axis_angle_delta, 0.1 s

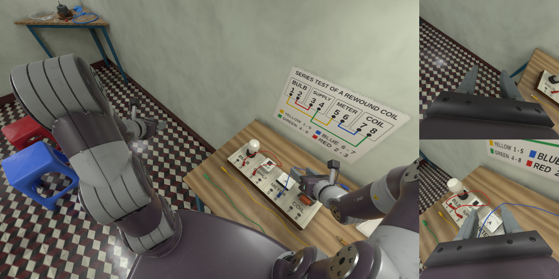R 410 -213 175, 74 28 -61, 35 -94 -1, 50. L 414 377 249, 80 -1 -61, -1 -100 0, 50. Base. Camera 12 23 781, 58 18 -80, 31 -95 0

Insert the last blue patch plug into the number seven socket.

left position: 0.0 0.0 0.0; rotation: -0.20 0.98 -0.03 0.1
base: 0.0 0.0 -5.9
